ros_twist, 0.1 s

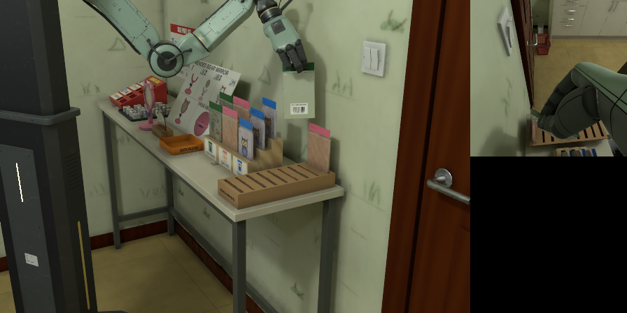R 409 -565 1197, 38 -31 -87, -84 -51 -19, 0, tips 20 41 149, 25 54 140, 7 55 138, -14 48 80. Base. Camera -1076 -1073 1472, 84 42 -34, 44 -90 -1

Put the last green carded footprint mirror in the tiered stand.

twist: {linear: {x: 0.188, y: 0.130, z: 0.007}, angular: {x: 0.04, y: -0.07, z: 1.37}}
gripper: {position: 0.000}
thumb: {thumb_x: 0.000, thumb_y: 0.000, thumb_z: 0.000}
index: {index_x: 0.000, index_y: 0.000, index_z: 0.000}
middle: {middle_x: 0.000, middle_y: 0.000, middle_z: 0.000}
ring: {ring_x: 0.000, ring_y: 0.000, ring_z: 0.000}
cmd_vel: {linear: {x: 0.000, y: 0.000}, angular: {z: 0.00}}
